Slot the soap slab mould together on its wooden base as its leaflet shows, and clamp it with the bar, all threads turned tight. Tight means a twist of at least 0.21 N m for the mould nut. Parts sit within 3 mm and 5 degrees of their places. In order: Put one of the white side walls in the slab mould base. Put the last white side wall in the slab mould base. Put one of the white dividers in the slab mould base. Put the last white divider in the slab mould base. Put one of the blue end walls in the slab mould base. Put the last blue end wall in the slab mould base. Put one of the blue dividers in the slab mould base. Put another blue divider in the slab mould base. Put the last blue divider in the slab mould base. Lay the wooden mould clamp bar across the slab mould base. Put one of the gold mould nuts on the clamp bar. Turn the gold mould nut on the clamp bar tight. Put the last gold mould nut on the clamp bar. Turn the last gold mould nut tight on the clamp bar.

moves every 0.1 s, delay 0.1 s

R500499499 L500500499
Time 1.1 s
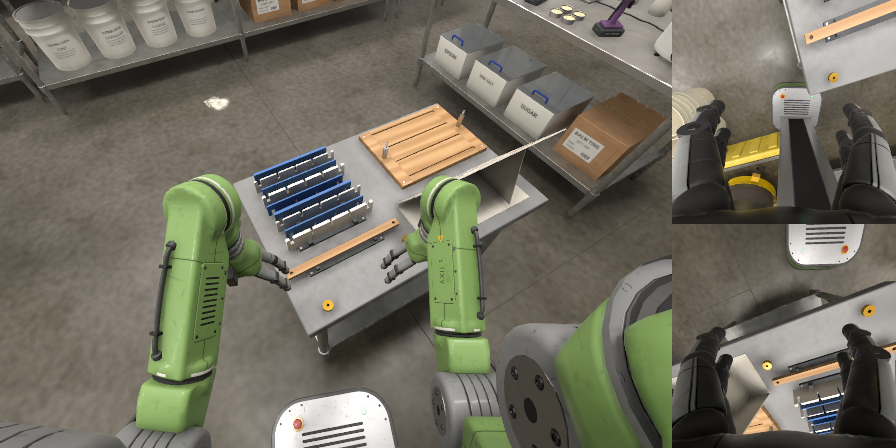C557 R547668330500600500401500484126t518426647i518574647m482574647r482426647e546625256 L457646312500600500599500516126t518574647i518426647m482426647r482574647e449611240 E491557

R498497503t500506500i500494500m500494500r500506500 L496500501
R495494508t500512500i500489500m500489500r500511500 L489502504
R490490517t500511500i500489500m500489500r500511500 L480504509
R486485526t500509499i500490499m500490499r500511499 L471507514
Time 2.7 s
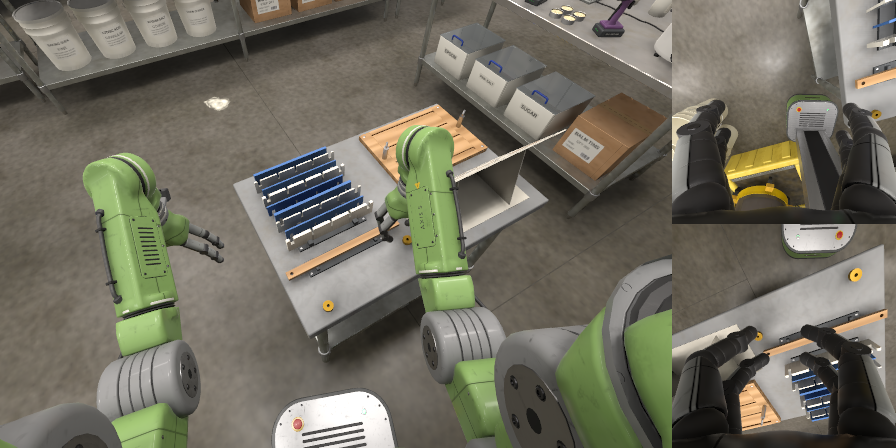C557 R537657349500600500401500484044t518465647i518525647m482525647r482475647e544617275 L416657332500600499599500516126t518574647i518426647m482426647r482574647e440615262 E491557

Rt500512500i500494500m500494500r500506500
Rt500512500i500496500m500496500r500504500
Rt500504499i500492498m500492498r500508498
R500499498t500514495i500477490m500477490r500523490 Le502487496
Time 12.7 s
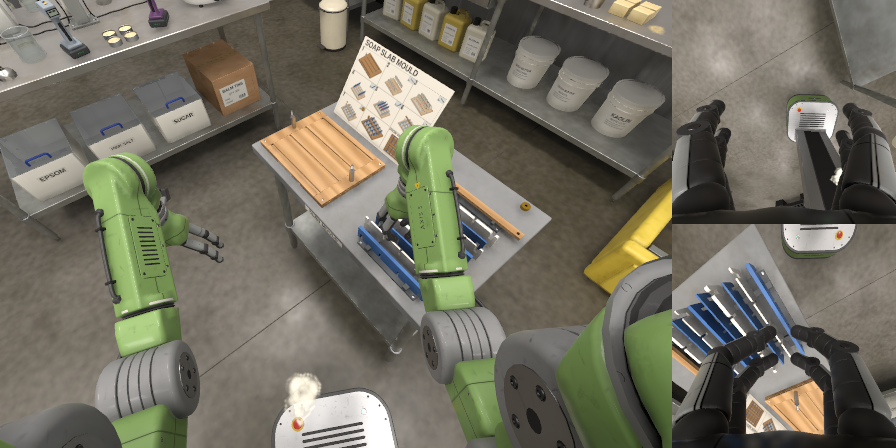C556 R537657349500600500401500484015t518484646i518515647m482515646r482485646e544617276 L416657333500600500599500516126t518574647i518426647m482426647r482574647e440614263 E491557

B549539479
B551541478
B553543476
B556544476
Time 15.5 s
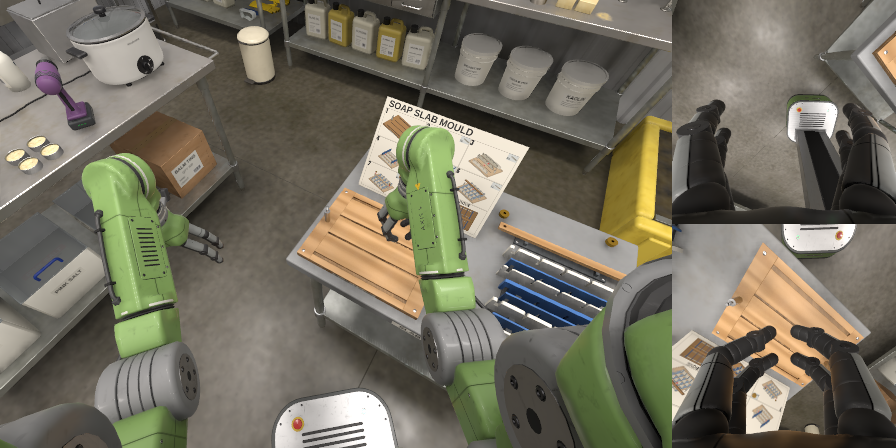C557 R537657349500600500401500484015t518484646i518515647m482515646r482485646e544617276 L416657332500600500599500516126t518574647i518426647m482426647r482574647e440614262 E491557

hold
hold
hold
hold
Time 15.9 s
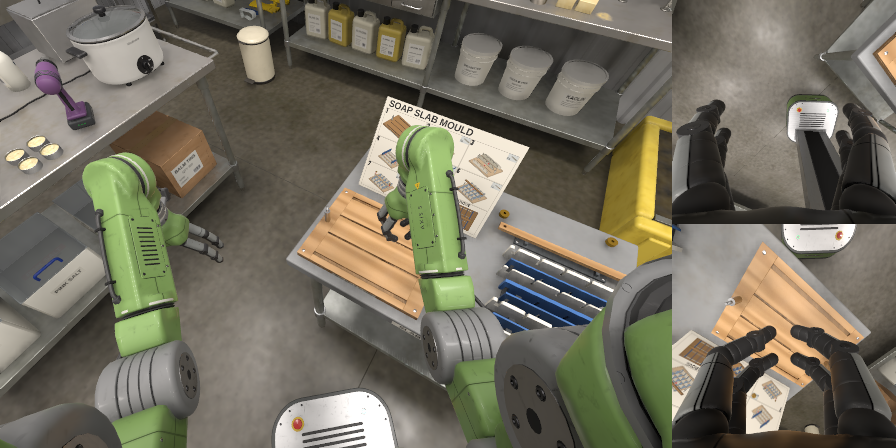C557 R537657349500600500401500484015t518484646i518515647m482515646r482485646e545617275 L416657332500600500599500516126t518574647i518426647m482426647r482574647e441614261 E491557

hold
E488499
E462497
E434495
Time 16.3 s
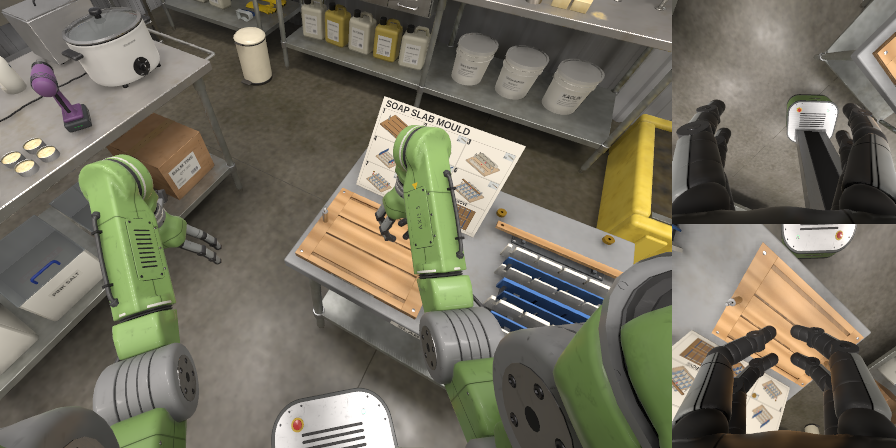C556 R531657351500600500402500479015t518484646i518515647m482515646r482485646e542617278 L411657328500600500598500521126t518574647i518426647m482426647r482574647e439614259 E488557

E416494
E421495
E445496
hold
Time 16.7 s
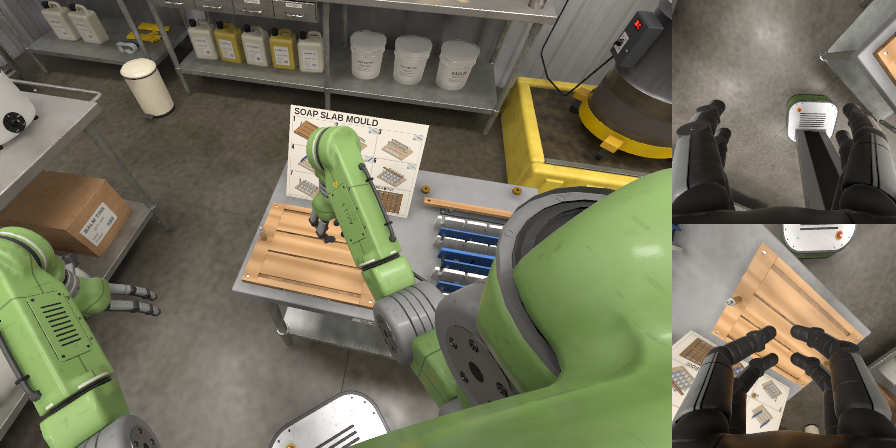C555 R492658354500600500414500449015t518484646i518515647m482515646r482485646e526617288 L385657294500600500586500551126t518574647i518426647m482426647r482574647e434615237 E469555

hold
hold
hold
hold
hold
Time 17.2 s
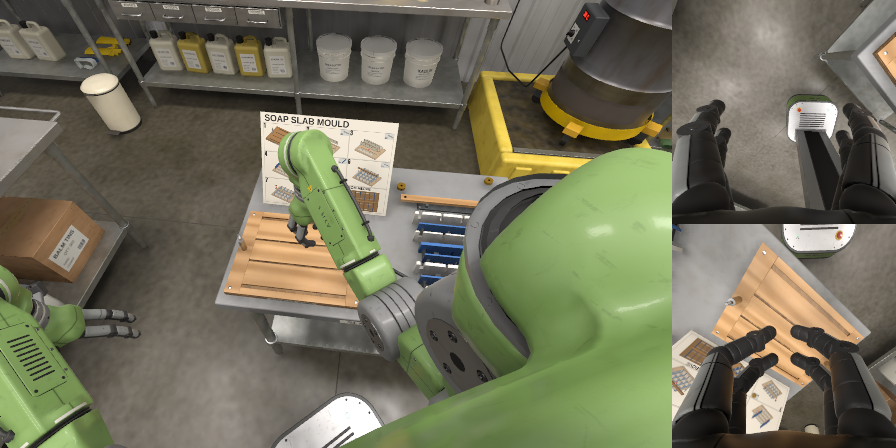C555 R487658354500600500416500446015t518484646i518515647m482515646r482485646e523617289 L383658289500600500584500554126t518574647i518426647m482426647r482574647e434615235 E467555

hold
R501503499e499504501 L501503499e499504501
R501510499e499511501 L501510499e499511501
R500518499e499518501 L500518499e499518501
R500524500e500523501 L500524500e500523501
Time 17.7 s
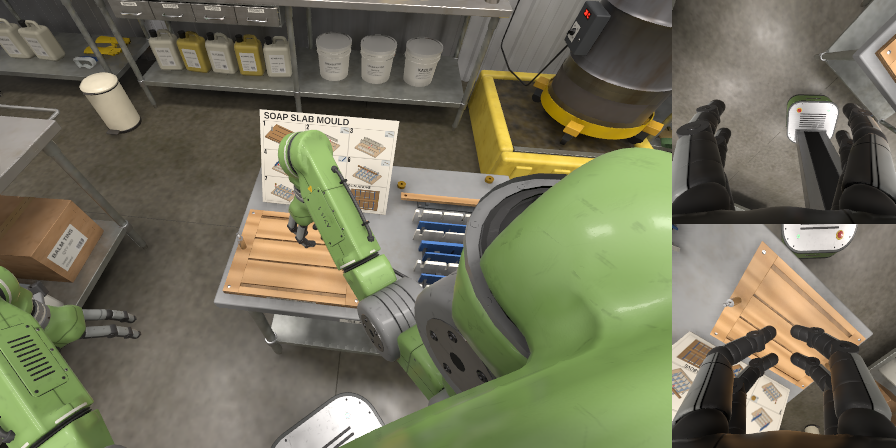C555 R487658354500600500416500446015t518484646i518515647m482515646r482485646e523616289 L383658289500600500584500554126t518574647i518426647m482426647r482574647e434614235 E467555

R501528500e500526500 L501528500e500526500
R501525499e500525500 L501525499e500524500
R501522498e500523500 L501521499e500522500
R501520499e499521501 L501520499e499522501
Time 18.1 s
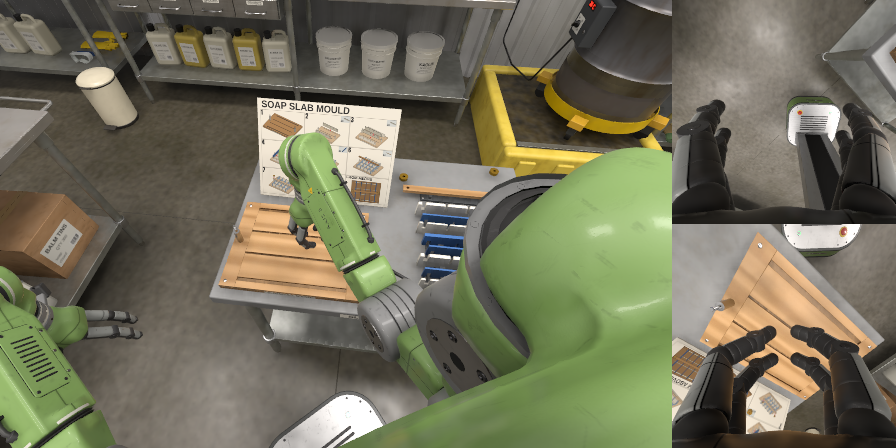C555 R487659354500600500416500446015t518484646i518515647m482515646r482485646e524618289 L383659289500600500584500554126t518574647i518426647m482426647r482574647e434615235 E467555

R501520499e499521501 L501521499e499522501
R500518499e499520501 L500518499e499520501
R500513499e499516502 L500512499e499516501
L500505499
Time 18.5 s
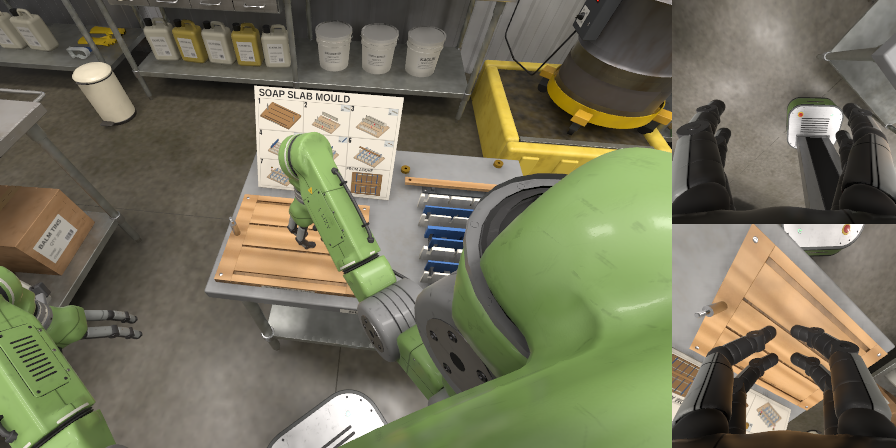C555 R487658354500600500416500446015t518484646i518515647m482515646r482485646e523618289 L383658289500600500584500554126t518574647i518426647m482426647r482574647e434615235 E467555

R501501499e499502501 L501501499e499502501
R501500499
hold
hold
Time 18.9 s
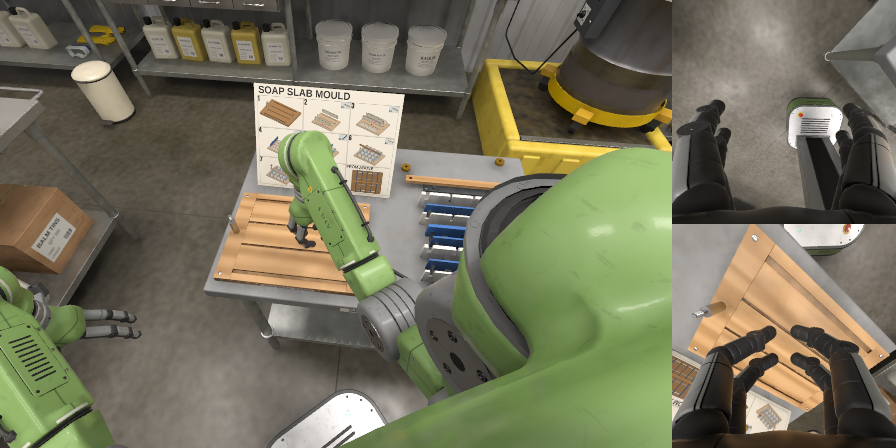C555 R487658354500600500416500446015t518484646i518515647m482515646r482485646e523618289 L383658289500600500584500554126t518574647i518426647m482426647r482574647e434615235 E467555

R508500502500498500500
R518500506500496500500
R531500510500493500500
R541500513500490500500
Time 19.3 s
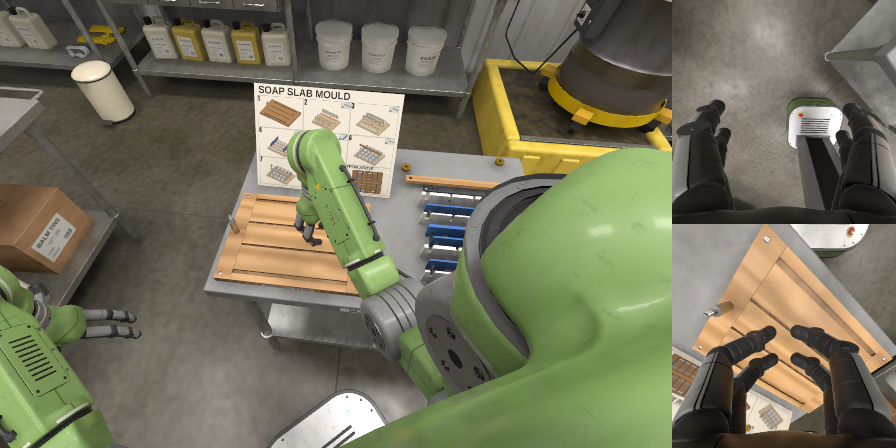C555 R492658356500600500419500442015t518484646i518515647m482515646r482485646e525618289 L383658289500600500584500554126t518574647i518426647m482426647r482574647e434615235 E467555

R548500516500489500500
R551500518500488500500
R552501518500487499500
R553501518501487499500
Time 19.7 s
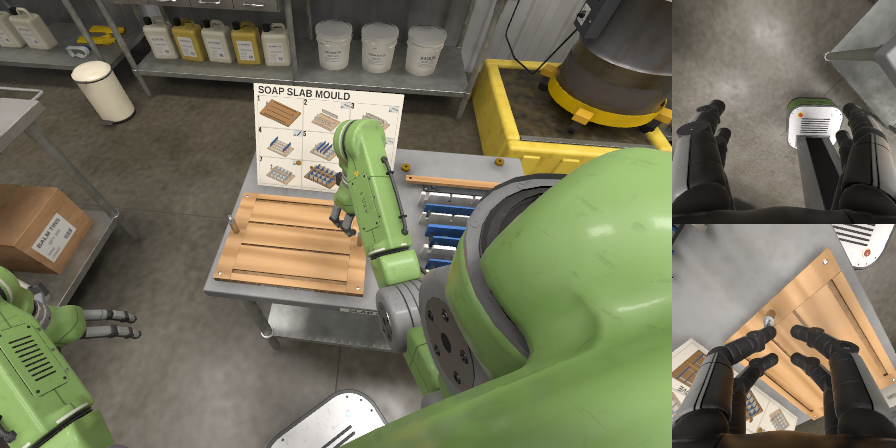C555 R513659363499600499430499429015t518484646i518515647m482515646r482485646e529616290 L383658289500600500584500554126t518574647i518426647m482426647r482574647e434615235 E467555

R553500519501487499500
R552500518501488499500
R553500518501488499500
R553500518501487499500
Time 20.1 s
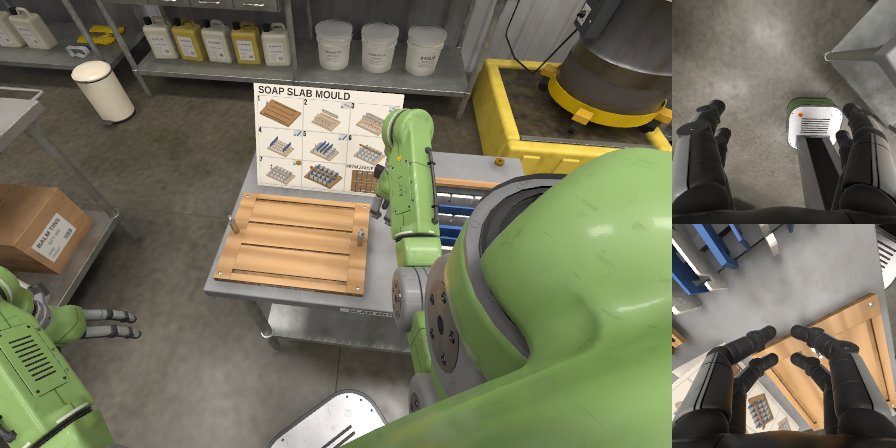C555 R536659371499600500445499417015t518484646i518515647m482515646r482485646e534614295 L383658289500600500584500554126t518574647i518426647m482426647r482574647e434615235 E467555

R552500518500487499500
R552500518500488499500
R552500519501488499500e519488522 Le500501501
R552500518501487499500
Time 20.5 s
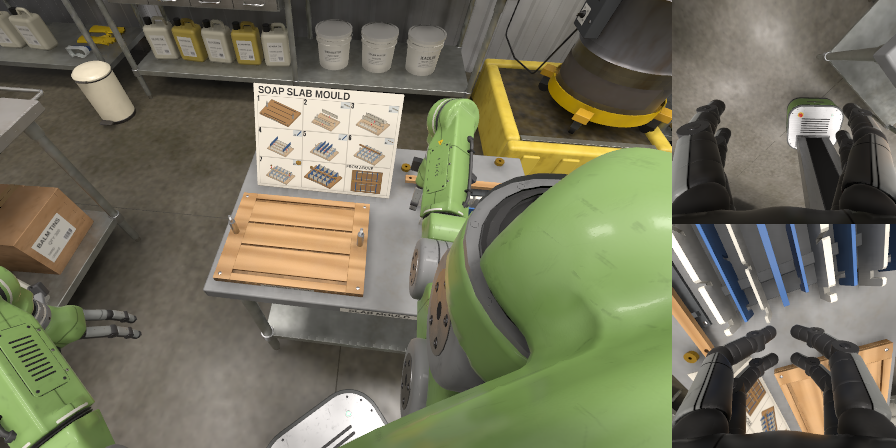C555 R559660379499600499462499408015t518484646i518515647m482515646r482485646e542610304 L383658289500600500584500554126t518574647i518426647m482426647r482574647e434615235 E467555

R552500518501487499500
R552499518501487500500
R550500518501488499500
R546501516502490499500
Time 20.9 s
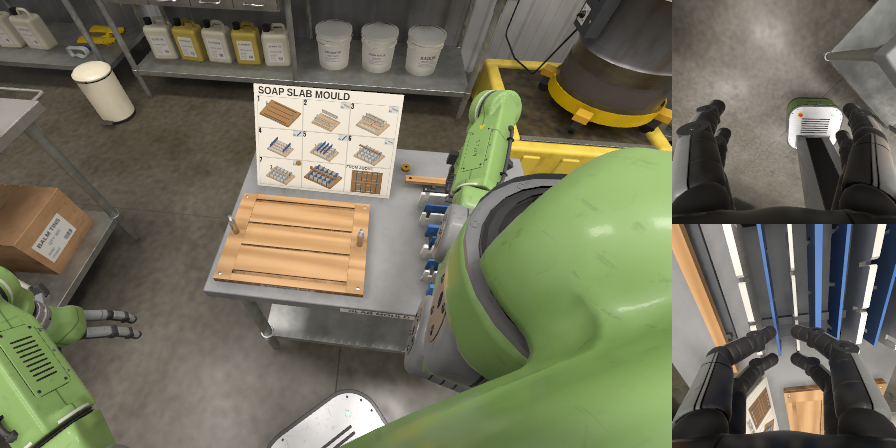C555 R582660387499600499481498402015t518484646i518515647m482515646r482485646e552604315 L383658289500600500584500554126t518574647i518426647m482426647r482574647e433616235 E467555

R537501513
R527501509
R517502506
R510503504501500499500
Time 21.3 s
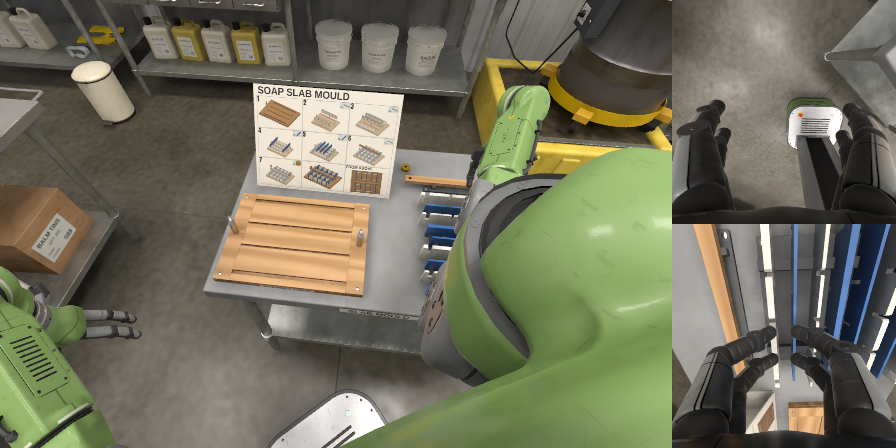C555 R597662392499600499487499401015t518484646i518515647m482515646r482485646e562599323 L383658289500600500584500554126t518574647i518426647m482426647r482574647e433616234 E467555

R505503501
R502502500
R501501499
hold
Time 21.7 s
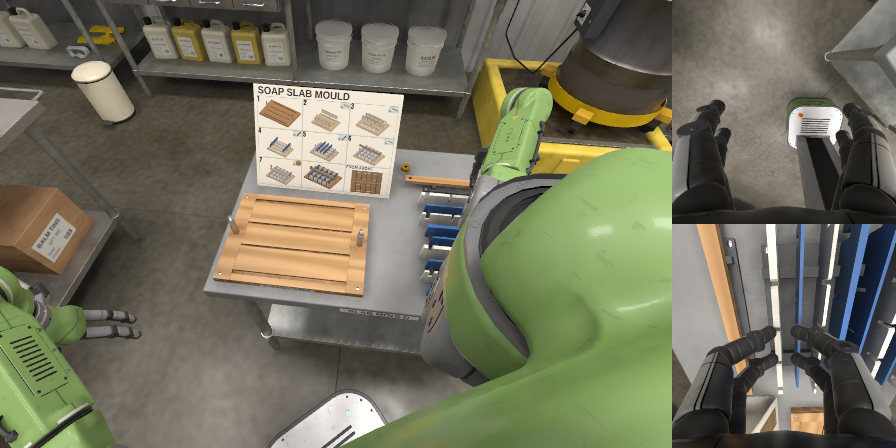C555 R599664394500600500487500401015t518484646i518515647m482515646r482485646e564599325 L383658289500600500584500554126t518574647i518426647m482426647r482574647e433616235 E467555

hold
R499499499
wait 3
R499498498
hold
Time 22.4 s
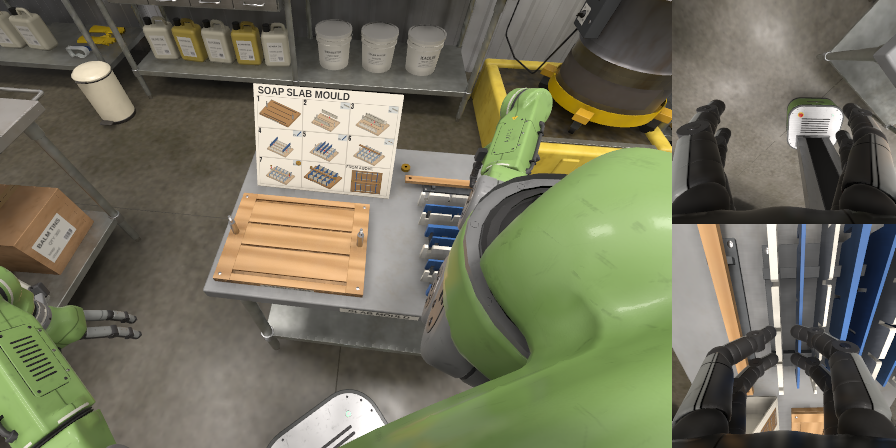C555 R599664394500600500487500401015t518484646i518515647m482515646r482485646e564599325 L383658289500600500584500554126t518574647i518426647m482426647r482574647e433616235 E467555

hold
R499499499
hold
R500503500
R501511502
R501518504
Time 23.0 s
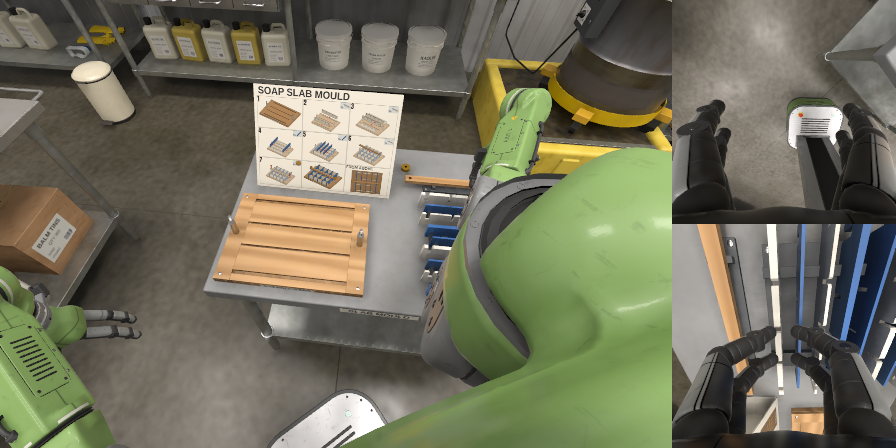C555 R599665394500600500487500401015t518484646i518515647m482515646r482485646e564600326 L383658289500600500584500554126t518574647i518426647m482426647r482574647e433616235 E467555

R501522504
R501522503501499500500
R501519501
R500511499
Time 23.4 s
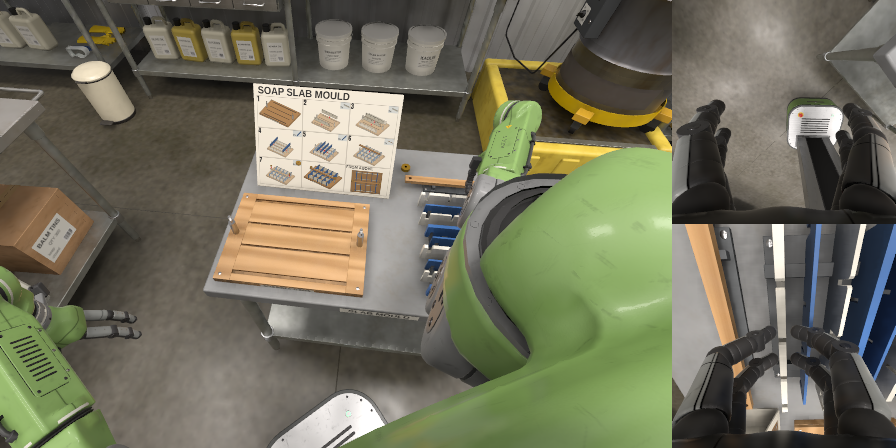C555 R599675396500600500488500401015t518484646i518515647m482515646r482485646e565602328 L383658289500600500584500554126t518574647i518426647m482426647r482574647e433616234 E467555

R500504498
hold
hold
Rt500504500i500495500m500496500r500504500
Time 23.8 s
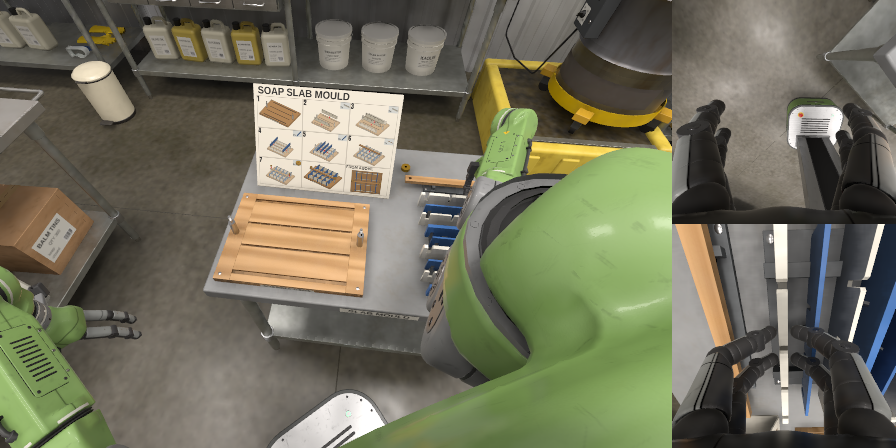C555 R599677396500600500488500401015t518484646i518515647m482515646r482485646e565603328 L383658289500600500584500554126t518574647i518426647m482426647r482574647e433616235 E467555

hold
Ri500495499m500496500r500505500
Rt500504500i500494499m500495500r500505500
Rt500499500i500499500r500499500
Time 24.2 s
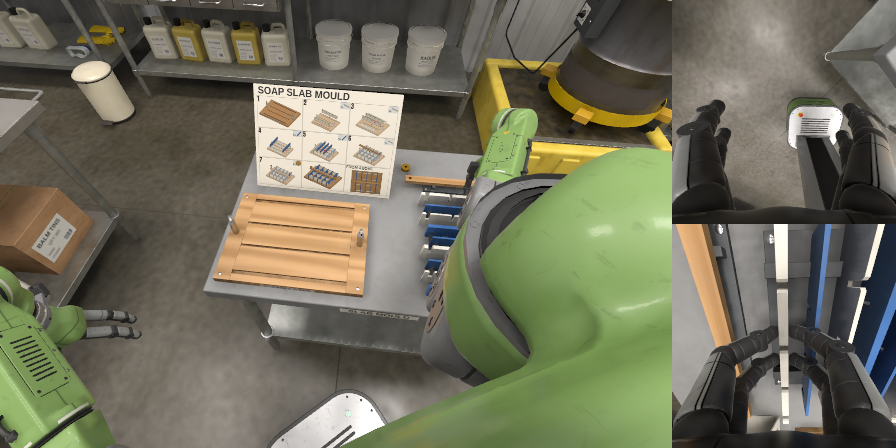C555 R600677396500600500488500401007t518488646i518512647m482512647r482488647e565603328 L383658289500600500584500554126t518574647i518426647m482426647r482574647e433616235 E467555

Rt500511495i500482492m500483492r500518492
Rt500524487i500465478m500467479r500535478
Rt500533478i500456465m500457466r500546464
Ri500457466r500544465
Rt500530479r500543466
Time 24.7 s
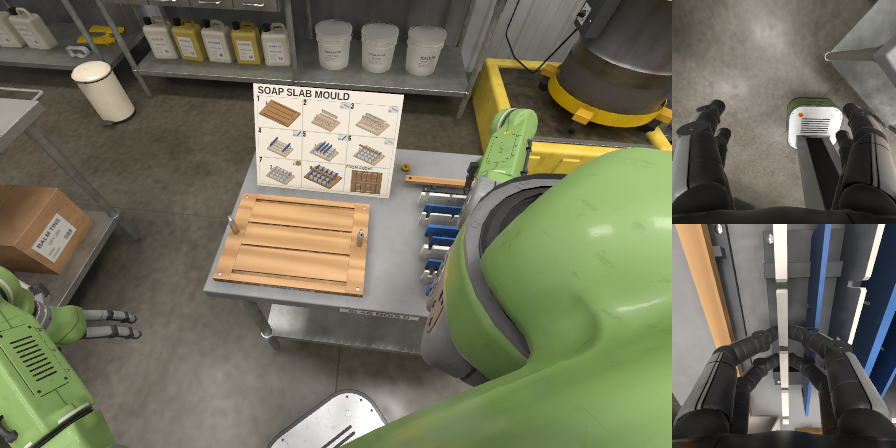C555 R599677396500600500488500401003t518490645i518509646m482509646r482490646e565603328 L383658289500600500584500554126t518574647i518426647m482426647r482574647e433616234 E467555

Rt500530480r500543467
hold
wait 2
R499490499
R499480499
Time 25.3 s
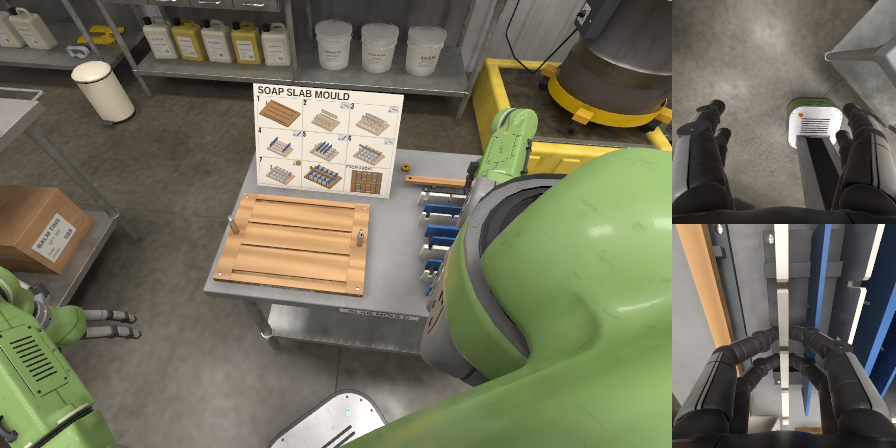C555 R599677396500600500488500401003t518491645i518510646m482509646r482490646e565603328 L383658289500600500584500554126t518574647i518426647m482426647r482574647e433616235 E467555

R499469498
R498459498
R493454498
R483456499499500500500
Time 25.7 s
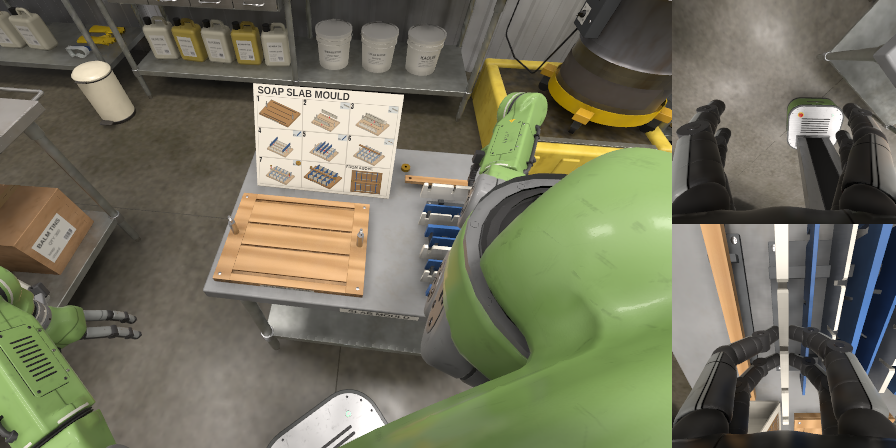C555 R599665396500600501488501401003t518491645i518510646m482509646r482490646e564599326 L383658289500600500584500554126t518574647i518426647m482426647r482574647e433616234 E467555

R467469499
R453484500
R447494500499500500500
R445497500
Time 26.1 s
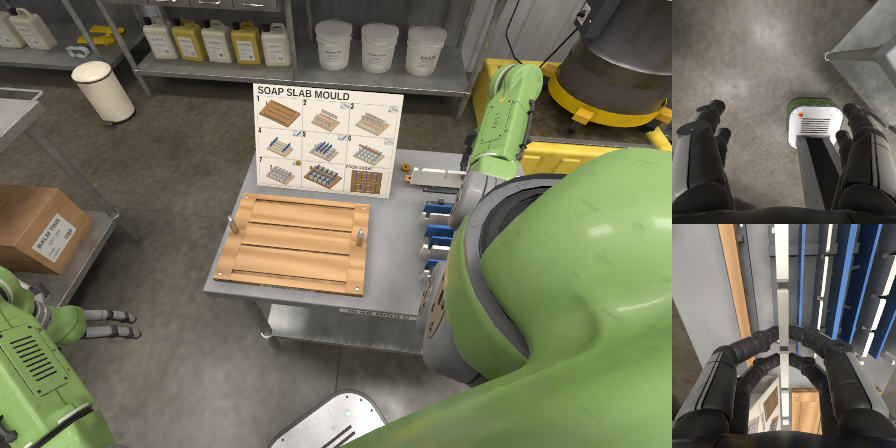C555 R586652396501600501488501401003t518491645i518510646m482509646r482490646e557597325 L383658289500600500584500554126t518574647i518426647m482426647r482574647e433616235 E467555

R445499499499499500500
R446499499
R447499500499500500500
R447499500
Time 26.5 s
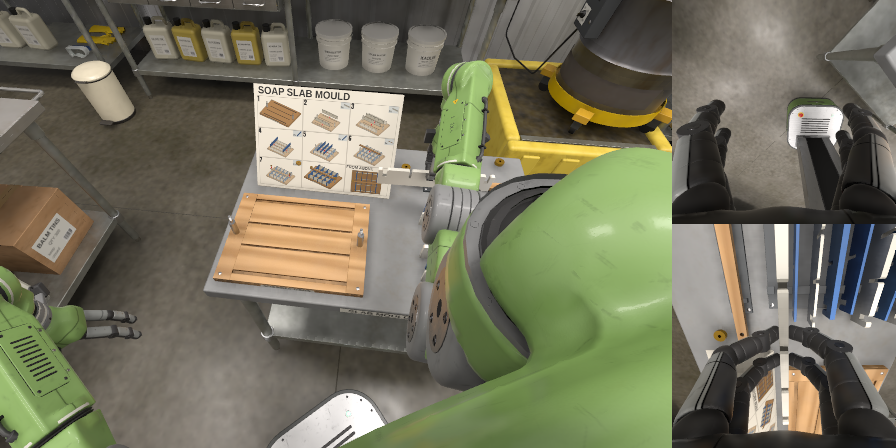C555 R563652397501600500489500401003t518491645i518510646m482509646r482490646e546600322 L383658289500600500584500554126t518574647i518426647m482426647r482574647e434616235 E467555

R446499500
R446499499
R447498499500499500500
R447498499
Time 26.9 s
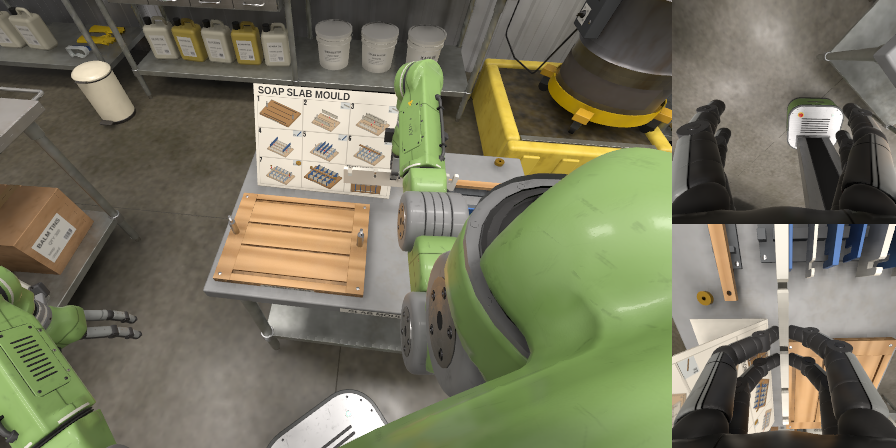C555 R537652398502600499489499401003t518491645i518510646m482509646r482490646e534602322 L383658289500600500584500554126t518574647i518426647m482426647r482574647e434616234 E467555

R447498500500500500500
R447499500
R447499500500500500500
R447498499
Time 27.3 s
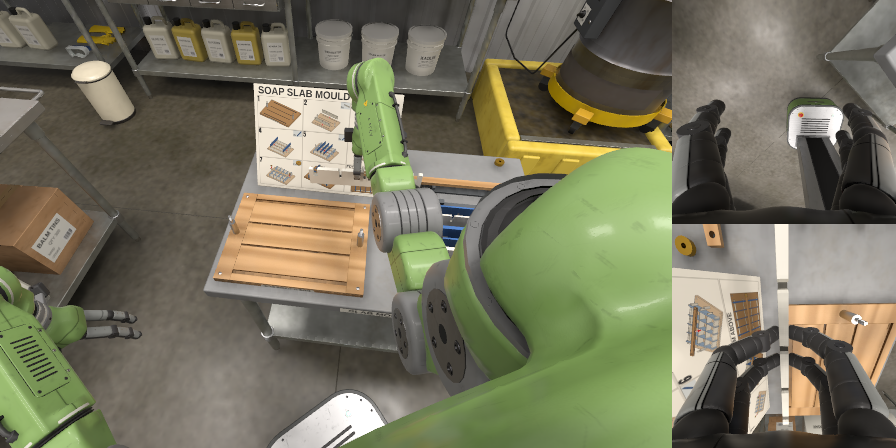C555 R516652398503600499489499401003t518491645i518510646m482509646r482490646e526601323 L383658289500600500584500554126t518574647i518426647m482426647r482574647e434616235 E467555

R447498499t500529481m500458466
R448500500500499500500
R448503500
R452509500e475491509 Le499501501
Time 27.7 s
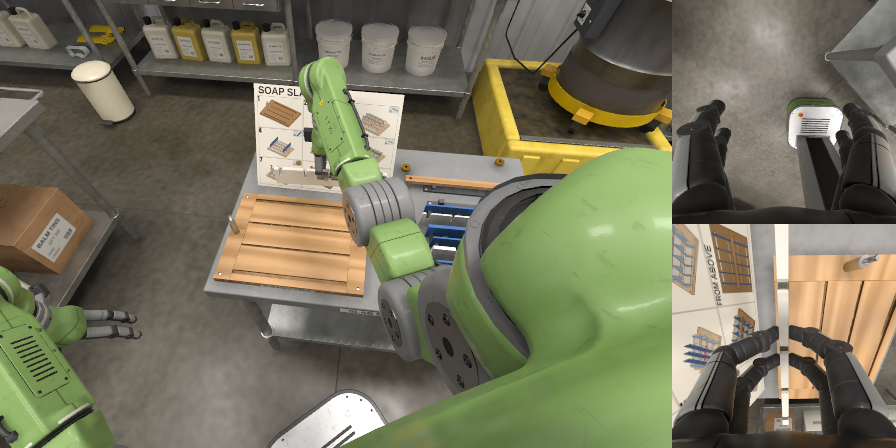C555 R490652399504600498490498401003t518491645i518509646m482509646r482490646e512599328 L383658289500600500584500554126t518574647i518426647m482426647r482574647e434616234 E467555

R466522499e482499506
R481532499
R493532499
R500524500
